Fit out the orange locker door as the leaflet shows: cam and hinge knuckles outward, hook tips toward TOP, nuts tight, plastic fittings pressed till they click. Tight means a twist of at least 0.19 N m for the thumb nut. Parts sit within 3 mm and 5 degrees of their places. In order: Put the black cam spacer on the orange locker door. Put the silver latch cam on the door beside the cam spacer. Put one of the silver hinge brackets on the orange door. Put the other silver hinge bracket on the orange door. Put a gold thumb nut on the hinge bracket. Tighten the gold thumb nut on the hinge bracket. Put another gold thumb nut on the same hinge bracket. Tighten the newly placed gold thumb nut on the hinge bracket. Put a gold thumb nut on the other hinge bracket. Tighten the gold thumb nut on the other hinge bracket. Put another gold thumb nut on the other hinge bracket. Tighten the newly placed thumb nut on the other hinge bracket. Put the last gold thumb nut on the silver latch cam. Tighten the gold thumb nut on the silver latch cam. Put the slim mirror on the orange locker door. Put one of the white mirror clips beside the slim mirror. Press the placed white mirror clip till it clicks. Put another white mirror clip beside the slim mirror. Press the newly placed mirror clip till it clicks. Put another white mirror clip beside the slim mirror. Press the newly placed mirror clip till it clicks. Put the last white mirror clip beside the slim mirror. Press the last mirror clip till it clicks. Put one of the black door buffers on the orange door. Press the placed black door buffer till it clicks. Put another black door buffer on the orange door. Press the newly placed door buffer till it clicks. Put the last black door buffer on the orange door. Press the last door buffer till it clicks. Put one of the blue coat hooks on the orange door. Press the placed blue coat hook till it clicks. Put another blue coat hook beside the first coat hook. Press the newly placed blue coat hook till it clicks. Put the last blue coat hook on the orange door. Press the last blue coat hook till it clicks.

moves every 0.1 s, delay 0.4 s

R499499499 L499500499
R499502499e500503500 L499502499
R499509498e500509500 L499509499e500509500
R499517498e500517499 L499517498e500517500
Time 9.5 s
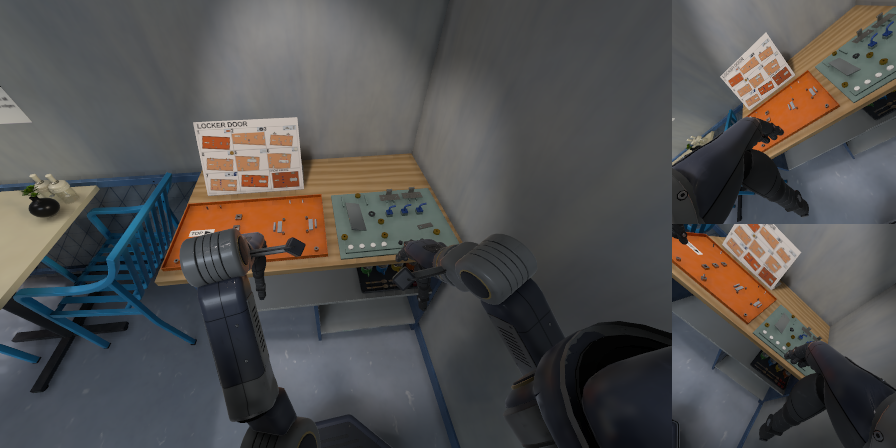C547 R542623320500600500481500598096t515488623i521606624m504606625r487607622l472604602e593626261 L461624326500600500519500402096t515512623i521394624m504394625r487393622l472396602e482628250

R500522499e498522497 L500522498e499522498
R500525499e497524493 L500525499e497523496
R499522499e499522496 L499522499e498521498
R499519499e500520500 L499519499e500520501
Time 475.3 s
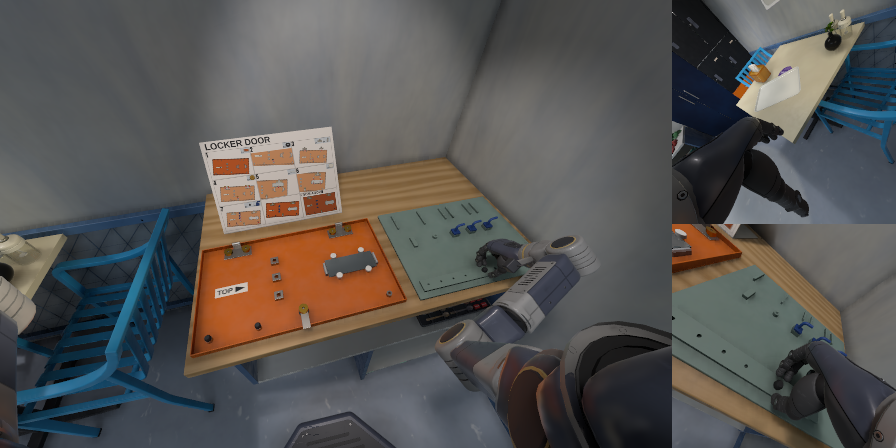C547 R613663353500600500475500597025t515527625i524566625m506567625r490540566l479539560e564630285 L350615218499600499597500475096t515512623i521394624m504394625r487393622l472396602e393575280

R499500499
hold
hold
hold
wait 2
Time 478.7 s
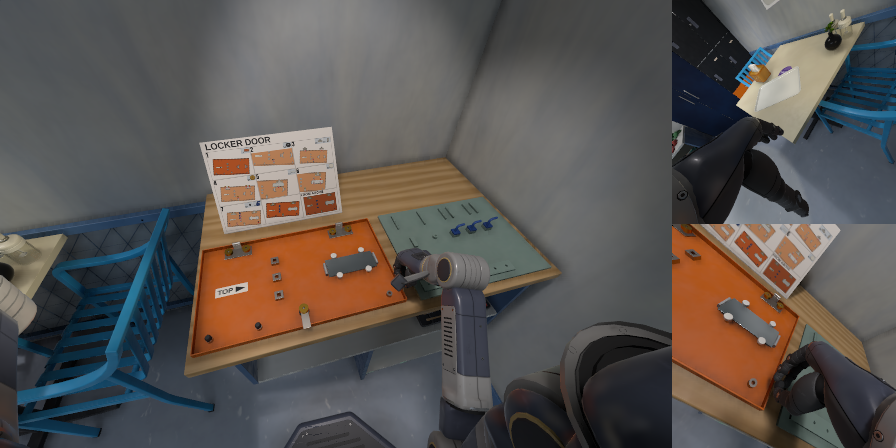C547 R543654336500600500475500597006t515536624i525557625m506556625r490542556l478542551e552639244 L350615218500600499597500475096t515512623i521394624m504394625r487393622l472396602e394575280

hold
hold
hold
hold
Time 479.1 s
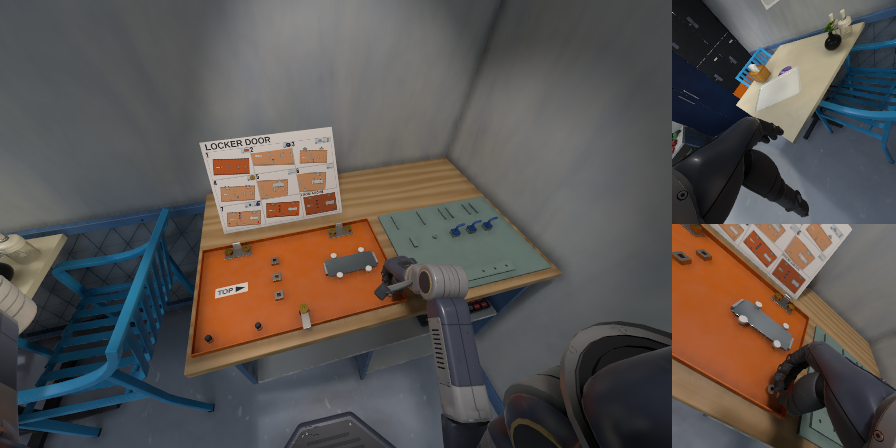C547 R540660335500600500475500597006t515536624i525557625m506556625r490542556l478542551e553639240 L350615218500600499597500475096t515512623i521394624m504394625r487393622l472396602e394575280

hold
R502500500
hold
hold
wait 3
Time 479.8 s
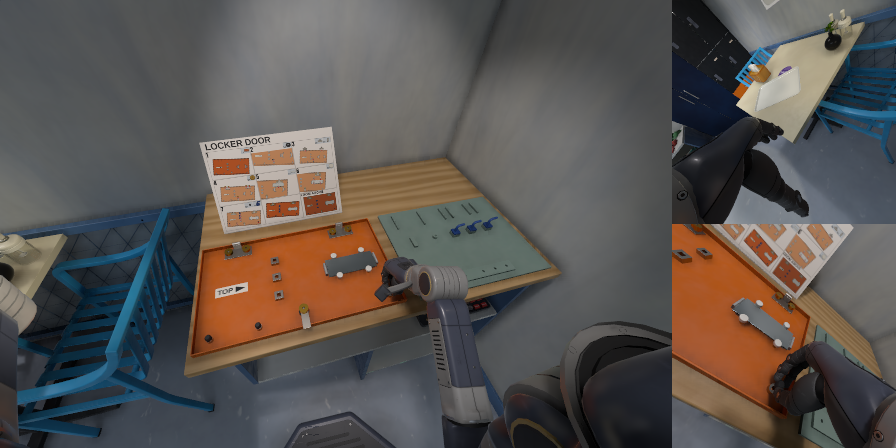C547 R540660335500600500475500597006t515536624i525557625m506556625r490542556l478542551e553639240 L350615218500600499597500475096t515512623i521394624m504394625r487393622l472396602e394575280

hold
R501501499
R501503498
R501504498
R501504499
R501504500t501513496i497490497r499501500
R501503500
hold
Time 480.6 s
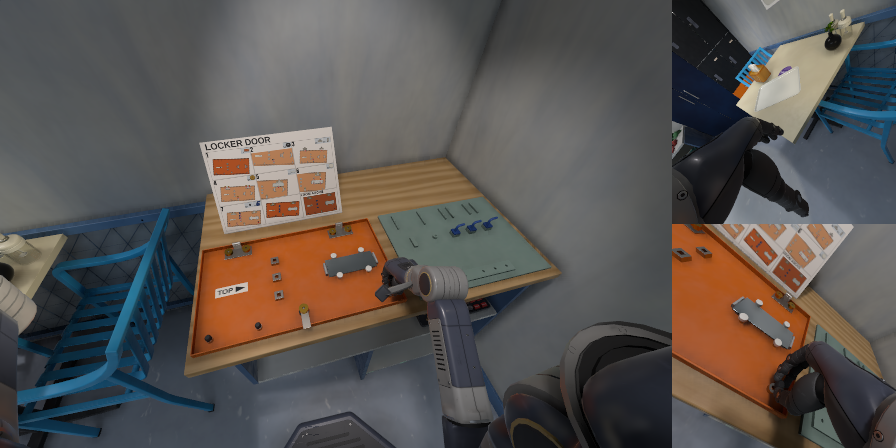C547 R540661335500600500475500597006t515536624i525557625m506556625r490542556l478542551e554639239 L350615218500600499597500475096t515512623i521394624m504394625r487393622l472396602e394575280

hold
hold
R501501499t500507498i499496498m500497499
R501502499t501500500i500499500m500499500
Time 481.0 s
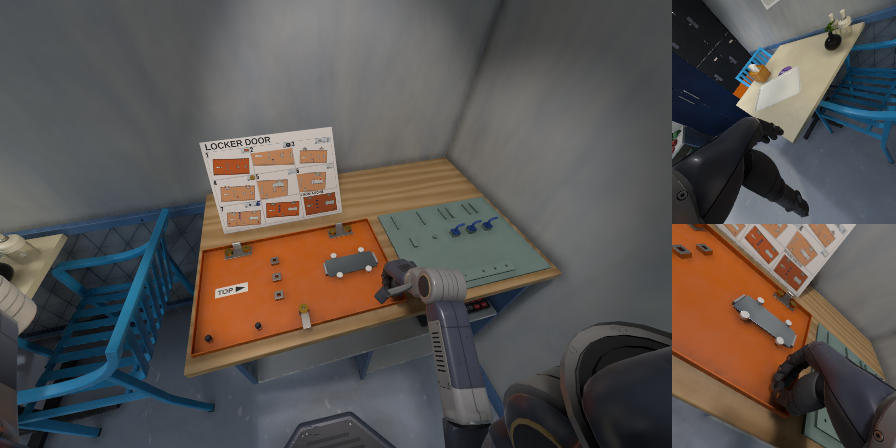C547 R540662335500600500474500597006t514536624i524557626m506556625r490543556l478542551e554639239 L350615218500600499597500475096t515512623i521394624m504394625r487393622l472396602e394575280

R501502499t500499500i500502500m500501500
R501500499t500497500i500503500m500503500
R501491499t500497500i500504500m500504500
R502484498t500494500i500507500m500507500r500499502l500499501
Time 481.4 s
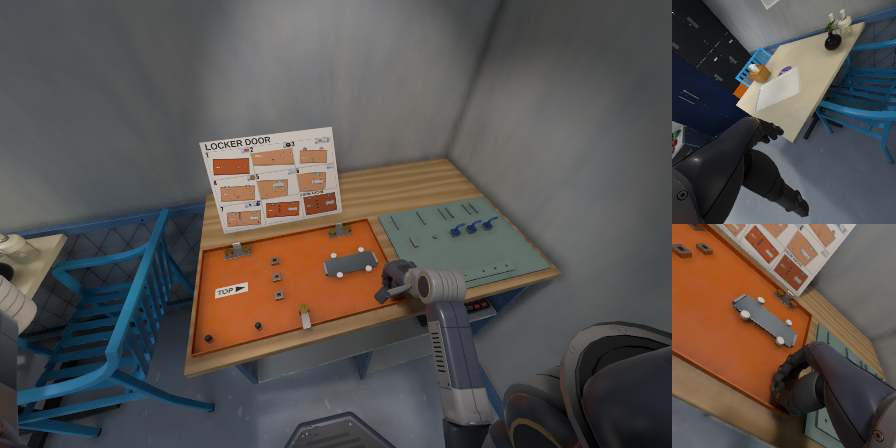C547 R540663335500600500475500597007t514535624i524557626m505556625r489543556l478542551e554638238 L350615218500600499597500475096t515512623i521394624m504394625r487393622l472396602e394575280

R508488492t500496500m500506500r500499504l501498505
R512497487i500503500m501504500l500499503
R509504490r500499506l501498505
R504508496l501499504
